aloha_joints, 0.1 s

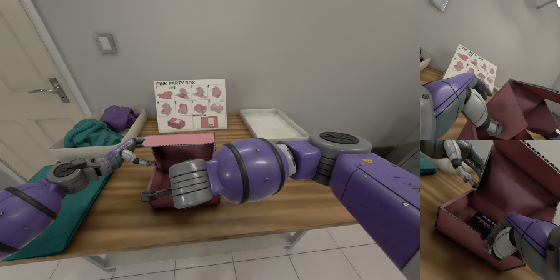R joints 108 23 -92 122 40 -98 100, 455 11 66, 1 0 -100, 100 -6 1, 0, tips 15 40 123, 20 52 124, 3 52 124, -13 52 122. L joints 65 53 -41 94 135 -27 -10, 580 126 146, 3 -94 -33, -96 6 -27, 62, tips 16 -5 124, 21 -82 125, 4 -82 126, -12 -82 122. Torso joints 368. Base. Camera 190 -12 463, 80 -11 -59, -13 -99 0
[1.140, 0.922, -0.722, 1.640, 2.349, -0.465, -0.176, 0.64, 0.016, -0.005, 0.124, 0.021, -0.082, 0.125, 0.004, -0.082, 0.126, -0.012, -0.082, 0.122, 1.893, 0.400, -1.608, 2.134, 0.694, -1.706, 1.751, 0.00, 0.015, 0.040, 0.123, 0.020, 0.052, 0.124, 0.003, 0.052, 0.124, -0.013, 0.052, 0.122, 0.368, 0.000, 0.000, 0.000]

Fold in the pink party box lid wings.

[1.138, 0.914, -0.729, 1.650, 2.338, -0.447, -0.173, 0.55, 0.015, -0.010, 0.124, 0.021, -0.077, 0.125, 0.004, -0.077, 0.126, -0.012, -0.077, 0.122, 1.878, 0.398, -1.623, 2.119, 0.684, -1.696, 1.756, 0.00, 0.021, 0.080, 0.100, 0.019, 0.030, 0.113, 0.005, 0.042, 0.119, -0.012, 0.044, 0.119, 0.368, 0.000, 0.000, 0.000]
